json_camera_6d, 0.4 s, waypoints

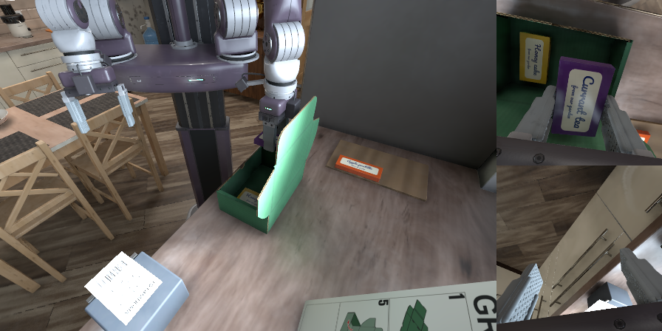R -340 -101 550, 7 87 49, 97 -18 17, 94. L 69 -66 577, 1 74 67, 53 -57 63, 54. Base. Camera 497, -2 -75 -66
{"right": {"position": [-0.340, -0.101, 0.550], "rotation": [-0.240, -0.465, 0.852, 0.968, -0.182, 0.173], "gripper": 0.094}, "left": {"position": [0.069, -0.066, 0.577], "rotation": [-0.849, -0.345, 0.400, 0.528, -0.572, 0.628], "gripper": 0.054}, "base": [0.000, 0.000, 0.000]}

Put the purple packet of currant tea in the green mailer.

{"right": {"position": [-0.340, -0.100, 0.549], "rotation": [-0.240, -0.466, 0.852, 0.968, -0.182, 0.173], "gripper": 0.094}, "left": {"position": [0.069, 0.005, 0.642], "rotation": [-0.849, -0.345, 0.400, 0.528, -0.572, 0.628], "gripper": 0.045}, "base": [0.000, 0.000, 0.000]}
